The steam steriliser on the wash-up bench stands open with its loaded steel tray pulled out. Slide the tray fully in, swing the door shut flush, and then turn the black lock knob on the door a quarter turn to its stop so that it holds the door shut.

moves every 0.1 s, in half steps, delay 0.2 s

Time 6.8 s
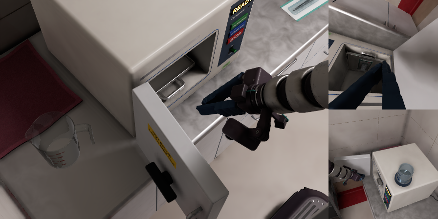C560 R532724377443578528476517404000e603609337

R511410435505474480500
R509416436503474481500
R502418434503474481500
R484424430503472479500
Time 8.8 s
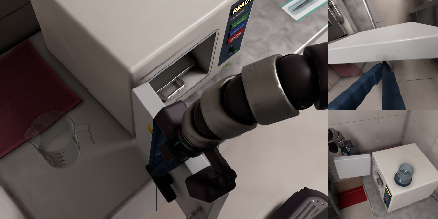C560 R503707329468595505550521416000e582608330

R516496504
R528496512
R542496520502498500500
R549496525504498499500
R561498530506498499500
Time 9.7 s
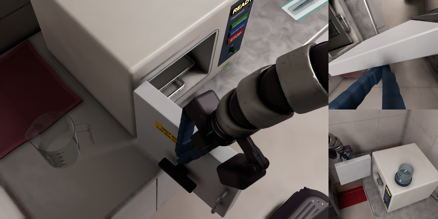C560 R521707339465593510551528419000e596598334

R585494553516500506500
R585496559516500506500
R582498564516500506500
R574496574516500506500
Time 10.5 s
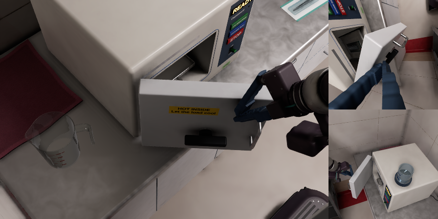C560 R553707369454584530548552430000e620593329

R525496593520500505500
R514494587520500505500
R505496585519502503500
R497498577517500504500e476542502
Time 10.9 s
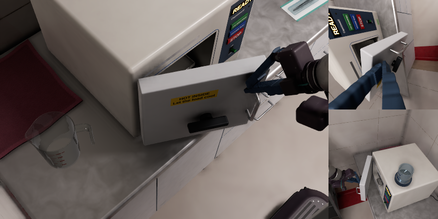C560 R559707391451576543547564439000e620599329

R488498569517500504500e473546501
R485498564517500504500
R481496554517500504500
R480496544514500505500
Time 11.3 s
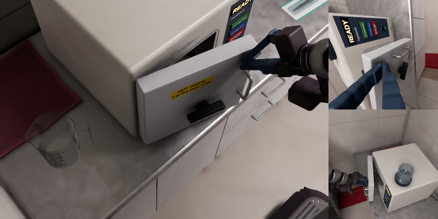C560 R556707405450571550546570446000e615608330

R480496536509500504500
R481496530507500502500
R484496525
R488496519
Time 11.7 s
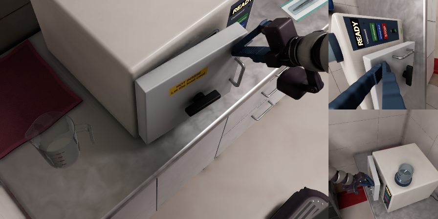C560 R552707414450566555545575451000e610614332

R490496517
R491496513
R492494510
R489496513
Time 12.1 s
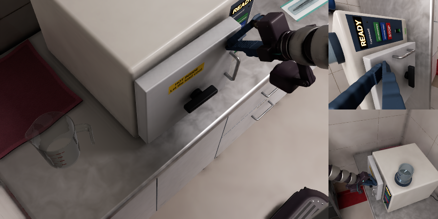C560 R549707418450566556545575451000e609615335

R487496516500498502500
R485496516
R484496517
R487496514
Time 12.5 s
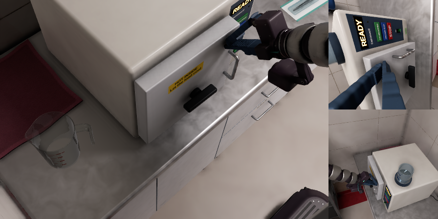C560 R549707419450567556545575451000e608614338

hold
hold
R502496493
R510500473503498505510
R506518443511500510500e508570401
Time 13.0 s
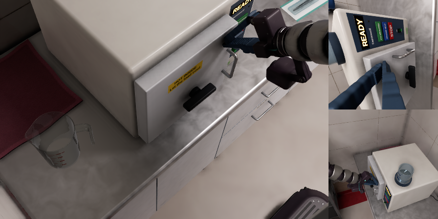C560 R548707420450567555545575451000e608614338

R491530424518500516522e511612370
R486530435518498514500
R484526452514498513500
R485524467511500512500
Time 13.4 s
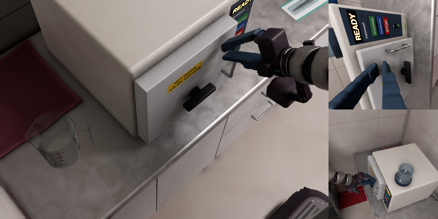C560 R547712408444556561539583459022e611635315

R488524468511498512511
R489532466514498513500
R491548463517496516500e488580470
R491558463517492520509e467578485
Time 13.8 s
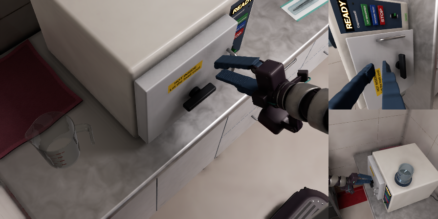C560 R543718400438545564531590468033e612650305

R498558476517492520500e456578505
R502560483517490520500e461592516
R498558484516490521507e469600524
R493558489516492521500
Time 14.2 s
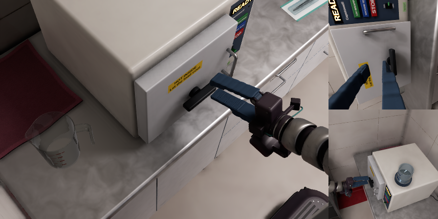C560 R541731393430526566520597483042e604669304

R489548497516498521500
R484528510513506517500
R476508520510510514500
R472500530506508509500
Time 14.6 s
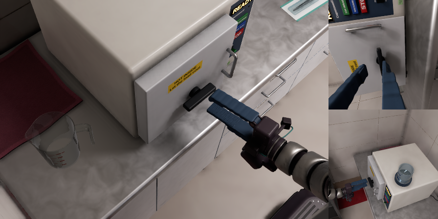C560 R538744391427506569505600497049e595687312

R471496532503504505496
R474492527
R482494519
R492494510498498500500
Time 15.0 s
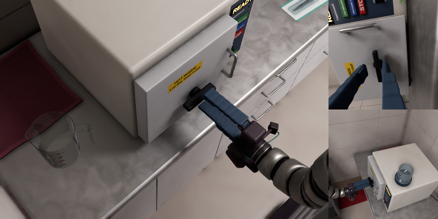C560 R533745397431500573500600501045e589690322

hold
hold
hold
hold
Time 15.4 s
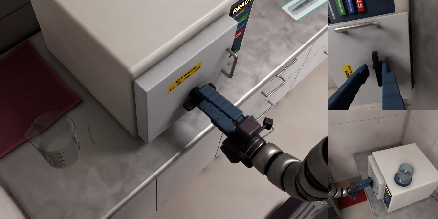C560 R531745399431500572500600500045e589689324

R498488500500500500460
R494480501500500500460
R496482501500500500460
R500490500499500502470
R501494498494500508500
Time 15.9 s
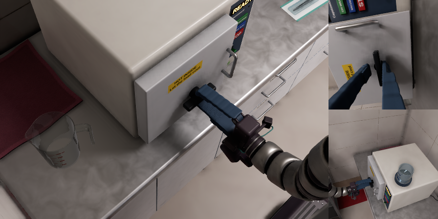C560 R530743399431501572501600500020e588687323

R501494498487500516500
R501494498475500525500
R501494496468500535500
R499494496462500538500
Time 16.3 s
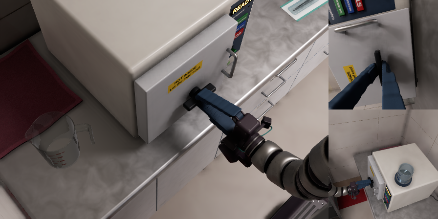C560 R530743399431500572493599493015e589687323

R499494496459500541500
R499494496457500544500
R501492496457500542500e512492499
R501492496457500542500
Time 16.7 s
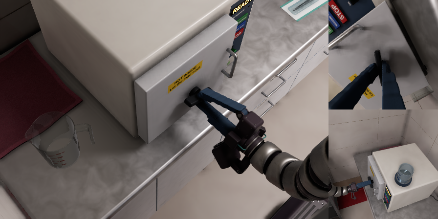C560 R529742398431500572464587466015e589688323

R501492498457498544500
R501492496457498544500
R501492498459498541500e501492498
R501492498462498538500
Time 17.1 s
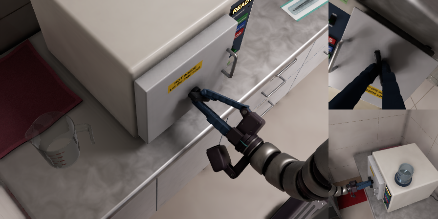C560 R529742398431500572440556443016e592687323

R501492498465498533500
R501492498472498528500
R502492500479500522500
R502494500484500517500e495496495
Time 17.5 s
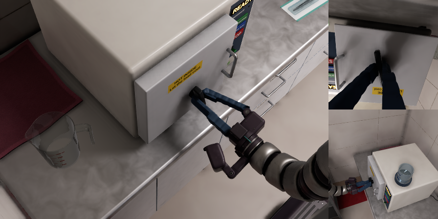C560 R529741397431500572429521432016e592686323

R502494500485498514500
R501494498488498511500
R504494499490500509500
R504494499492500508500
